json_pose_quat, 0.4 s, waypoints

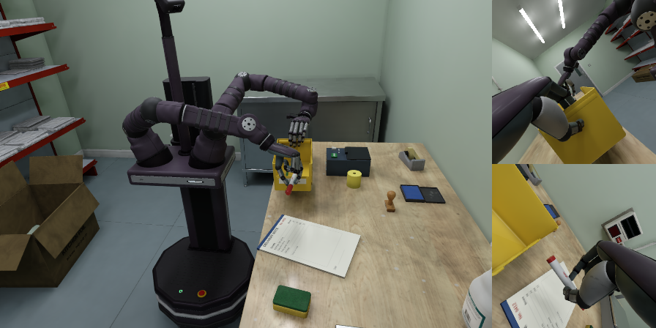R 359 555 180, 29 21 -93, -12 98 18, 5, tips 14 25 139, 15 53 140, 7 37 66, -10 37 58, -23 35 52. L 22 535 172, 65 -14 -75, -73 15 -67, 2, tips 15 -32 139, 21 -53 141, 5 -46 141, -12 -45 136, -28 -56 120. Camera 1359 629 774, -86 -20 -46, -19 98 -7
{"right": {"position": [0.359, 0.555, 0.180], "rotation": [0.152, -0.045, 0.982, 0.099], "gripper": 0.005, "thumb": [0.014, 0.025, 0.139], "index": [0.015, 0.053, 0.140], "middle": [0.007, 0.037, 0.066], "ring": [-0.010, 0.037, 0.058], "little": [-0.023, 0.035, 0.052]}, "left": {"position": [0.022, 0.535, 0.172], "rotation": [0.222, -0.589, 0.725, -0.278], "gripper": 0.002, "thumb": [0.015, -0.032, 0.139], "index": [0.021, -0.053, 0.141], "middle": [0.005, -0.046, 0.141], "ring": [-0.012, -0.045, 0.136], "little": [-0.028, -0.056, 0.120]}}

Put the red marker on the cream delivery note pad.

{"right": {"position": [0.431, 0.561, 0.092], "rotation": [0.166, 0.020, 0.980, 0.105], "gripper": 0.000, "thumb": [0.015, 0.034, 0.137], "index": [0.016, 0.044, 0.137], "middle": [0.007, 0.036, 0.066], "ring": [-0.010, 0.036, 0.058]}, "left": {"position": [0.022, 0.535, 0.173], "rotation": [0.227, -0.588, 0.724, -0.281], "gripper": 0.000, "thumb": [0.011, -0.048, 0.134], "index": [0.021, -0.048, 0.139], "middle": [0.005, -0.037, 0.135], "ring": [-0.012, -0.041, 0.134], "little": [-0.027, -0.057, 0.121]}}
